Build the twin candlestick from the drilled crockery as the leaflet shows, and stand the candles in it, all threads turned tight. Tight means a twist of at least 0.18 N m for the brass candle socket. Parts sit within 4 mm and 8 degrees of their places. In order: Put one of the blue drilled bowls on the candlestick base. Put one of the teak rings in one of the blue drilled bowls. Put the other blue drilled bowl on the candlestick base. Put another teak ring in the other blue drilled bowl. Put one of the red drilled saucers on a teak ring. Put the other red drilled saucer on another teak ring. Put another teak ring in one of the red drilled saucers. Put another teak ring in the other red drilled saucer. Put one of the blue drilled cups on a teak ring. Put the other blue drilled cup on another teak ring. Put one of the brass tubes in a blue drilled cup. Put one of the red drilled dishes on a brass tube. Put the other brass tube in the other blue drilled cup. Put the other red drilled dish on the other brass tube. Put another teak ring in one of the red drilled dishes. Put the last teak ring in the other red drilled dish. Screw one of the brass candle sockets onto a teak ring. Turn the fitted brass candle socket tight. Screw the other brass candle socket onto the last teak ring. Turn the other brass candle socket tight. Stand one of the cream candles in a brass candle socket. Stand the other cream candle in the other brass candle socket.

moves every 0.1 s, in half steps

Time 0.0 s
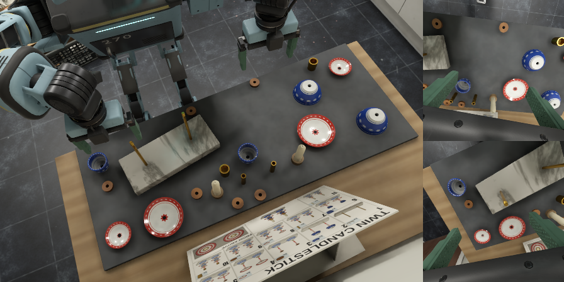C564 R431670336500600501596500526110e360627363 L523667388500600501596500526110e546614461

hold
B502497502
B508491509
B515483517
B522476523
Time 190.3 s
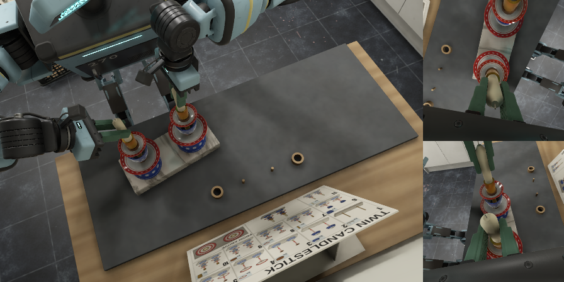C564 R439665343565564541554500416019e331653331 L469666361485599491447500585019e532631415

R500510500 L500510500
R500518500 L500518500
R500516500 L500516500
R500510500500500500515 L500508500500500500515e501496502
hold
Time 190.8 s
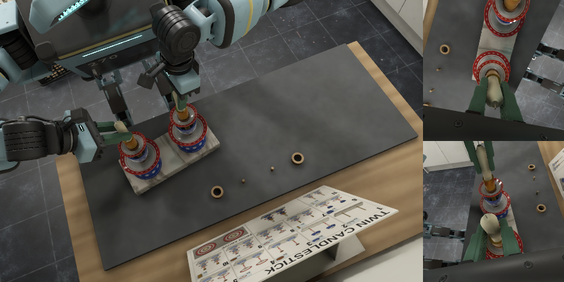C564 R439668343565564541554500416029e331654330 L469669361485599491447500585025e533632415

hold
L500502500
hold
hold
R483494492 L513490510
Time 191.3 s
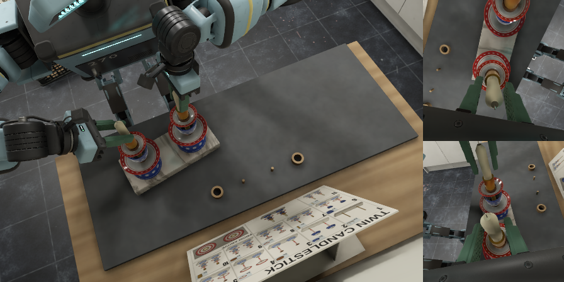C564 R439668342565564541554500416034e330654330 L469669361485599491447500585034e533632416

R462486484 L527480521
R437476481 L541472539500494500500
R420470491500500500540 L553470556500486500540
R409466511500500500540 L562474567500472500540
R410470535501500502540 L562482571500460500537
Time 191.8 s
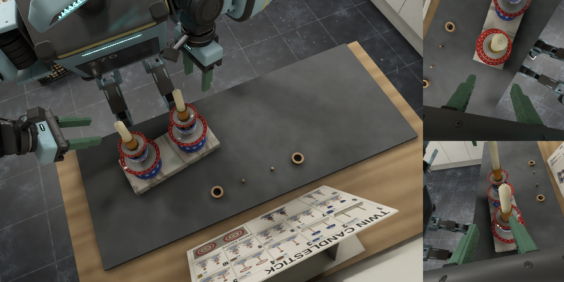C564 R420661341565564541553499415057e317655335 L482662374487598488434500576064e540632429

R415476555501500502531e423494544 L555496567500458500500e534524573
R422484567e427498547 L547508558500462500500
R433496566e435506546 L533518540502470499500
R444510561e445508544 L518522522502480499500
R464520542 L507516506502490499500
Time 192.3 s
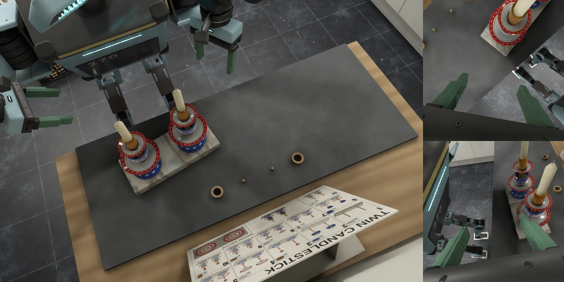C564 R403659356565565540553500415081e298655348 L491665385490598485417500555080e547638444

R481526521
R494518507
R498508501 L500500500
hold
hold
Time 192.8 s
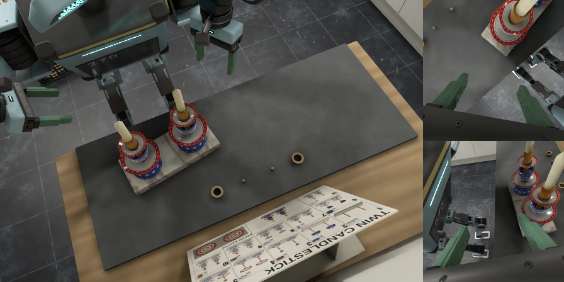C564 R400663359565565541553500415081e295657350 L491665385491599486416500554080e547638445

hold
hold
hold
hold
hold
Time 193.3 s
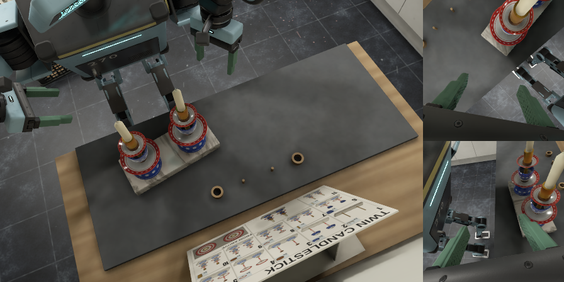C564 R400663359564565541553500415081e295657350 L491665385491599486416500554080e547638445

done
